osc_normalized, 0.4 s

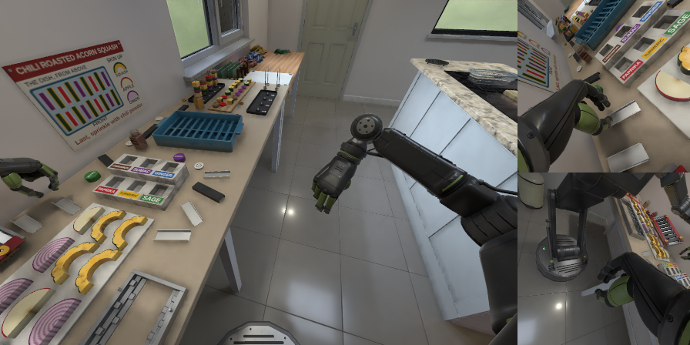R 424 -199 75, -1 -1 -100, -68 74 0, 18, tips 15 30 124, 23 63 125, 6 63 125, -10 40 66, -22 39 59. L 473 642 84, -1 0 -100, -91 42 2, 18, tips 15 -30 124, 24 -63 126, 6 -63 125, -10 -40 66, -21 -39 59. Base. Head 0 44. Camera 105 1 513, 72 0 -70, 0 -100 0

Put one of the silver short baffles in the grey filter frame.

[-0.005, 0.003, 0.003, 0.000, 0.000, 0.000, 0.62, 0.000, 0.000, 0.000, 0.000, 0.000, 0.000, 0.000, 0.000, 0.000, 0.000, 0.000, 0.000, 0.000, 0.000, 0.000, 0.084, -0.054, -0.172, 0.010, -0.001, -0.021, 0.62, 0.000, 0.000, 0.000, 0.000, 0.000, 0.000, 0.000, 0.000, 0.000, 0.000, 0.000, 0.000, 0.000, 0.000, 0.000, 0.000, 0.000, 0.000, 0.000, 0.000]
